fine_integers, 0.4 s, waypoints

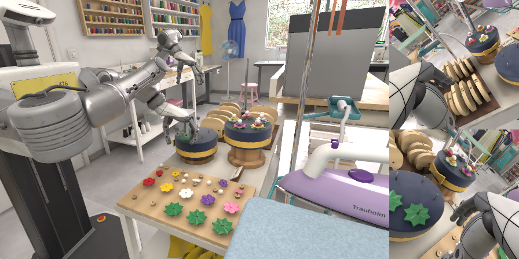R 520 135 134, 0 0 -100, 94 34 0, 63, tips 12 11 134, 26 90 135, 7 90 136, -11 44 71. L 403 502 270, 0 0 -100, -100 0 0, 104, tips 9 10 133, 25 -112 135, 6 -113 135, -11 -113 131. Base. Camera 831 -468 452, -36 85 -38, 93 37 -5
52018,13532,13413,18009,25734,12,6311,1208,1087,13389,2599,8994,13525,710,9041,13556,-1073,4379,7109,40256,50156,26963,22190,-22198,11,10370,876,994,13308,2490,-11245,13485,648,-11258,13531,-1136,-11318,13131,0,0,0

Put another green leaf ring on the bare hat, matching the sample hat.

57177,-2152,9801,16050,27026,-47,6369,1193,1053,13384,2597,9012,13525,707,9059,13559,-1075,4379,7119,40255,50149,26982,22203,-22208,-3,10370,877,992,13309,2491,-11246,13485,648,-11257,13531,-1139,-11318,13131,-7,0,-2
